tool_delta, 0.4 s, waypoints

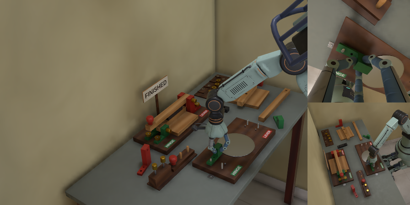R 175 1073 1316, 1 100 1, 61 -2 79, 19, tips 0 -14 145, 16 9 146, -16 10 146. Base. Camera 1150, -5 52 85, 100 9 0

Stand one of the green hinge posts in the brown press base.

R500500507500500500502t500498500i502501500m498501500
